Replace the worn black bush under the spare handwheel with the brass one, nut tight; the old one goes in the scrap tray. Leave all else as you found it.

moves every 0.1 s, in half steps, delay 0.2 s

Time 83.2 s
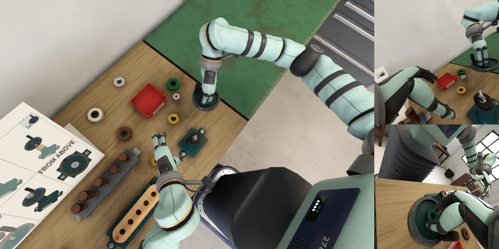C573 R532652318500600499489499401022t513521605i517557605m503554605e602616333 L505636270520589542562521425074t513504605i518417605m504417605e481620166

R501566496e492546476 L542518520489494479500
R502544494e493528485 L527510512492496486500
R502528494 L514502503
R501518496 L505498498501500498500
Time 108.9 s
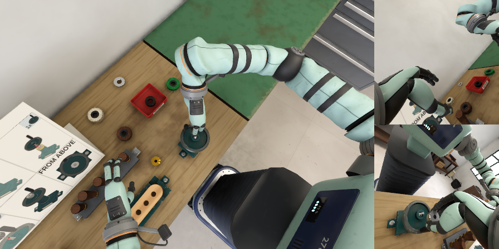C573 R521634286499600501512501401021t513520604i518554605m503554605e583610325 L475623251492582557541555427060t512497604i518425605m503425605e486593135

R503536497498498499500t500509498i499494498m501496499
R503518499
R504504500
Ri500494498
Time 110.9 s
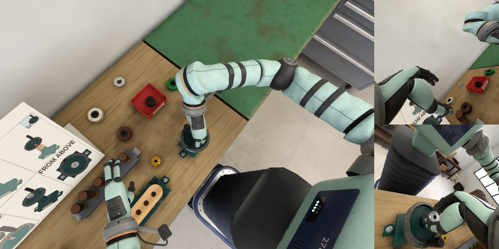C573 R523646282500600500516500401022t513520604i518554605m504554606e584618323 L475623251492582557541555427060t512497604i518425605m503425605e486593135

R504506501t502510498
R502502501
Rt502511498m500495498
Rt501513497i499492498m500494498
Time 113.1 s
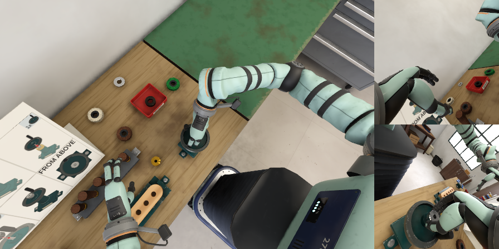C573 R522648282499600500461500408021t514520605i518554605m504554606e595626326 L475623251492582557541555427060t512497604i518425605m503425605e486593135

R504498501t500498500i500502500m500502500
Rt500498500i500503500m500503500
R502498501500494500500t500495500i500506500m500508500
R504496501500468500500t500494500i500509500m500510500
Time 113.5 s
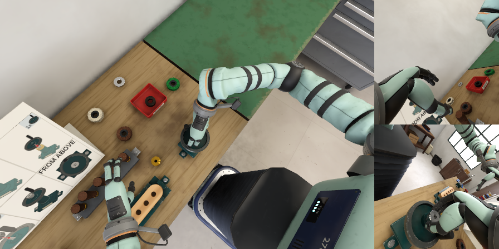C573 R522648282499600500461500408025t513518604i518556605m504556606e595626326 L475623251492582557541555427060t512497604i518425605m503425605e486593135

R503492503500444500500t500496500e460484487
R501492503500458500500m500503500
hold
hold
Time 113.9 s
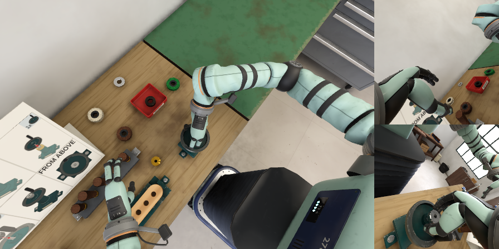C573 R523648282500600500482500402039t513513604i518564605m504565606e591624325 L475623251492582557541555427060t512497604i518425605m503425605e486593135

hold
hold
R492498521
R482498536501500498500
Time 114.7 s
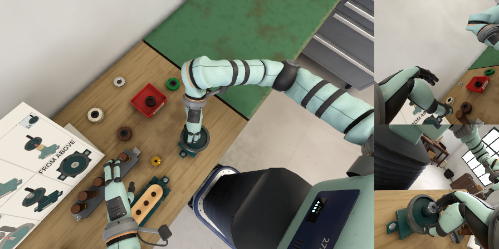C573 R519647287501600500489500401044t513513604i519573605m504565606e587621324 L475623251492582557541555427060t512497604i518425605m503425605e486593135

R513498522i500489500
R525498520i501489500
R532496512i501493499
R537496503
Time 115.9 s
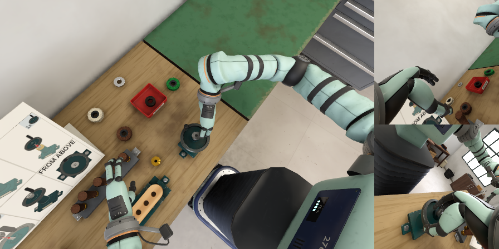C573 R529647289499600500488500401036t513513604i518565606m504558603e597622329 L475622251491582557541555427060t512497604i518425605m503425605e486593135

R471500491
R467498496m497502501
R470498501m498497500
R471498508m499494500
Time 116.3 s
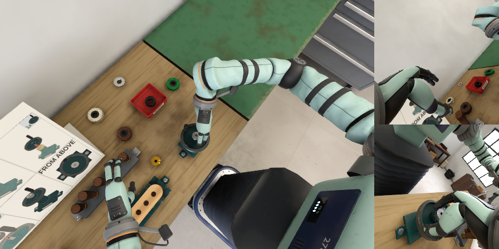C573 R526648286500600500489500401046t513513604i518566605m506576606e593622326 L475623251492582557541555427060t512497604i518425605m503425605e486593135

R475498514i498493500m499492499
R483498517i498490499
R493498519i498488499m500496499
R505498521i499488499
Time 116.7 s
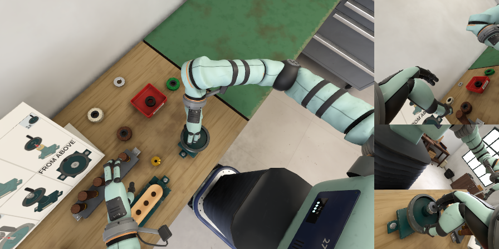C573 R519648287501600500489500401047t513512604i518573606m504570606e588621324 L475623251492582557541555427060t512497604i518425605m503425605e486593135

R516498521i500490499
R523496517
R530496511e521510508
R535498504i501501501
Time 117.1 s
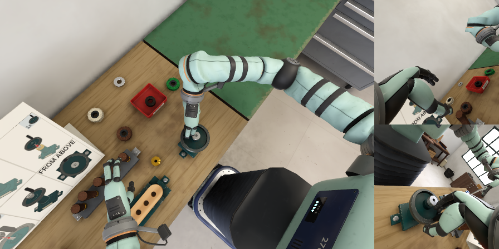C573 R518648291500600500488500401040t513512604i516563605m504566605e588620325 L475623251492582557541555427060t512497604i518425605m503425605e486593135

R535500498i501503501
R534500489i501505501m501502501
R533502480i501505501m502505502
R527504474m501509502
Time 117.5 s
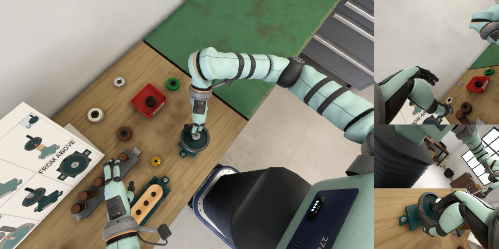C573 R524647293500600500488500401036t513513604i517560605m501561604e594622327 L474623251492582557541554427060t512497604i518425605m503425605e486593135

R512504473i500502500m502512503
R498504476m502514503
R488504481m501515503
R480502486t499500500m500511502
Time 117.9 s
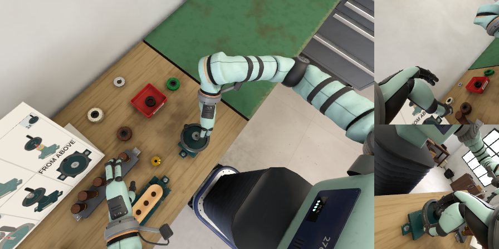C573 R529647289499600500488500401036t513513604i518565606m504558603e597623328 L476622251491582557541555427060t512497604i518425605m503425605e486593135

R473500492m500508501
R468500499m499502501
R469498503m498497500
R471498508m498494500
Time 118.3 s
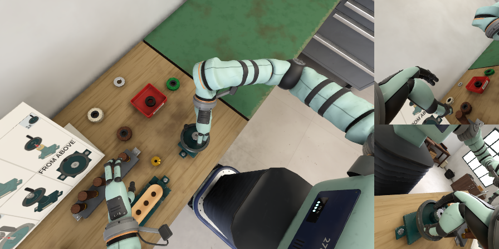C573 R526648286500600500489500401045t513513604i518565605m507575606e593623326 L475623251492582557541555427060t512497604i518425605m503425605e486593135

R474498514i498493500m498493499
R480498518i498490500m498494499
R493498519i499488499m499496499
R505496521i499489499
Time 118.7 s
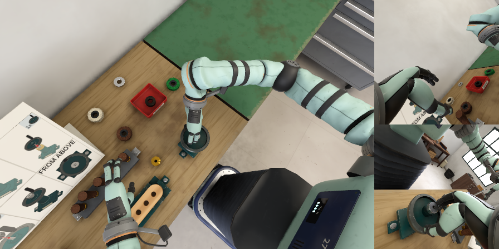C573 R519648287501600500489500401047t512513604i518573605m504570606e588621324 L475623251492582557541555427060t512497604i518425605m503425605e486593135

R516496521i500490499
R523496517
R530498511i501497500
R535498504i502501500
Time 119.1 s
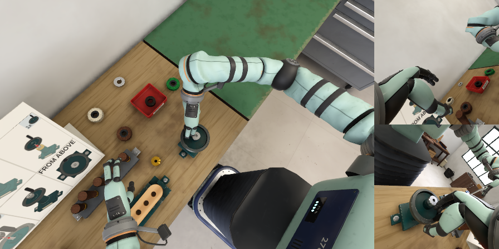C573 R519648291500600500488500401040t512512604i516563605m503566605e588621325 L475623251492582557541555427060t512497604i518425605m503425605e486593135

R533498497i502504501
R534500489i501505500
R533502480i500505500
R527504474m502509502
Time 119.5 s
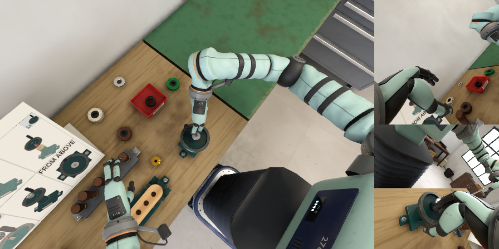C573 R524648293500600500488500401036t512513605i518561605m501561604e594621328 L474623251492582557541554427060t512497604i518425605m503425605e486593135

R512504474m502512503
R498504476m501514503
R488502481m500514503
R480502484m500510502
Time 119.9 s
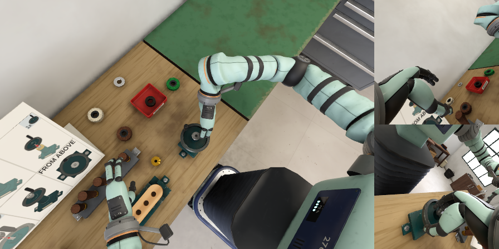C573 R529648289499600500488500401037t512513605i518565605m504559603e597623328 L475622251491582557541555427060t512497604i518425605m503425605e486593135

R470500476m499507501e467506479
R468498471m499501500e462506475
R481496478m498496499
Rm498493499
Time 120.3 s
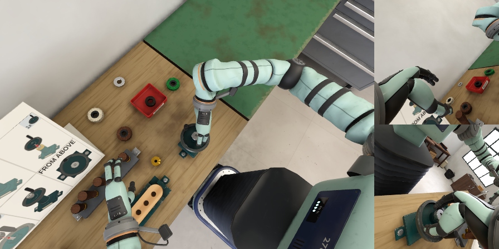C573 R525648285501600500489500401044t512513604i518566605m505573607e592623326 L475623251492582557541555427060t512497604i518425605m503425605e486593135

hold
hold
R504498517m500498500
R503498531499500502500
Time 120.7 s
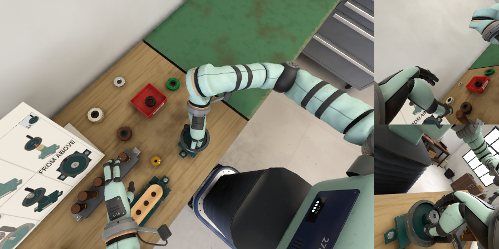C573 R523648282500600500489501401042t512513604i518566605m503568606e589624324 L475623251492582557541555427060t512497604i518425605m503425605e486593135

R493498525
R481498516i500497500
R477498515i499493500m500496499
R482498519i499490500
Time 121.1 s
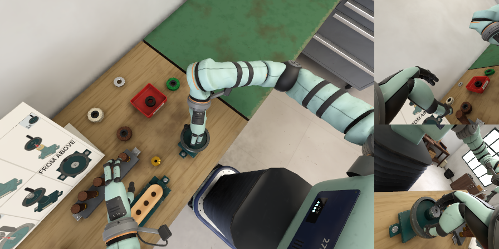C573 R522648286500600500489500401045t512512604i519572605m503569606e590623325 L475623251492582557541555427060t512497604i518425605m503425605e486593135

R492500521i499488500m500500499
R503498520i499488500
R516498521i500489500m500501500
R525498518i501494500
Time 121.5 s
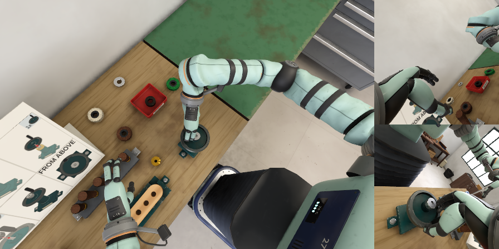C573 R518648289500600500489500401043t512513604i517570605m503565605e587622323 L474623251492582557541555427060t512497604i518425605m503425605e486593136

R532498512500498500500i501496500
R533498504i501502500
R533498497i501504500
R534502489i501505500
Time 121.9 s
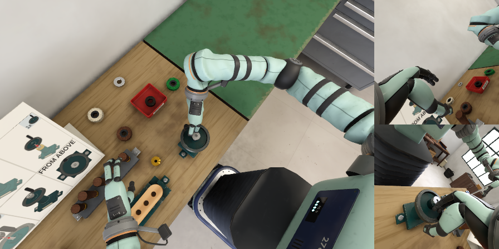C573 R522648293499600500489500401038t512513604i517559605m503566605e591622326 L475623251492582557541555427060t512497604i518425605m503425605e486593135

R535502481m504501501
R535502475i500503500m506504502
R528504472m506508503
R509506471m504513504
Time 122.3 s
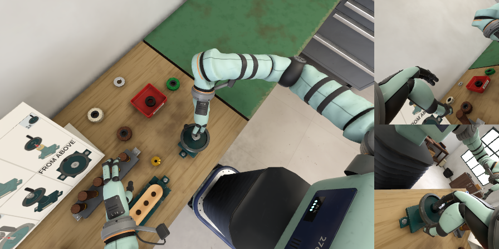C573 R525648292499600499487499401036t512513605i518564605m499559603e596622328 L474623251492582557542554427060t512497604i518425605m503425605e486593135

R490506469m503514503
R482502468m501507501
R473498475m499500500
R470496484m497496499
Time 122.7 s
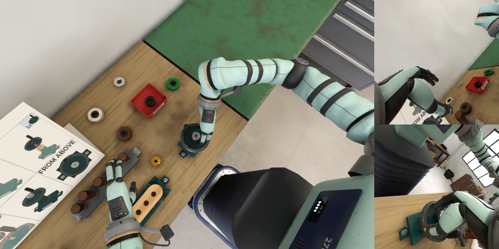C573 R529649286499600500489500401042t512513605i518566605m506568606e596624327 L476622251491582557541555427060t512497604i518425605m503425605e486593135

R483496494
hold
hold
hold
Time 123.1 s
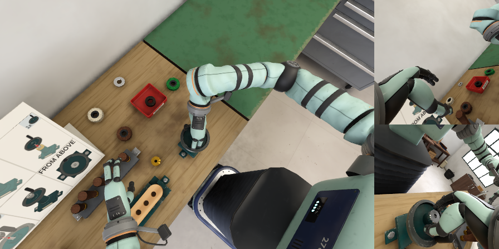C573 R523649282500600500489500401041t512513604i518566605m504567605e590623324 L475623251492582557541555427060t512497604i518425605m503425605e486593135

R500500500500474500500t500503500i500497500m500497500
R498502499500452500500t500505500i500495500m500495500e461488479
R498500499500464500500m500495500
R501498498t500504500i500495500m500495500
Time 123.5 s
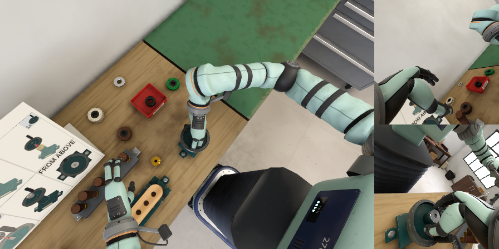C573 R523649282500600500497500400040t512513604i518565605m503565605e588623324 L475623251492582557541555427060t512497604i518425605m503425605e486593135

Rt500504500i500495500m500495500
Rt500504500i500495500m500495500
Rt500504500i500495500m500495500
Rt500504500i500501500m500495500
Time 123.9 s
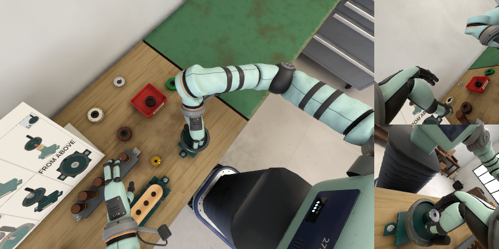C573 R522649282500600500513500401028t512518605i518559605m503559605e585621322 L475623251492582557541555427060t512497604i518425605m503425605e486593135

Rt500505500i500501500m500499500
Rt500504499i500495499m500499499
Rt501508497i500492498m500498498
Rt500507498m500497499
Rt501511497i499491498m500495499
Rt502521493i499485495m501492497
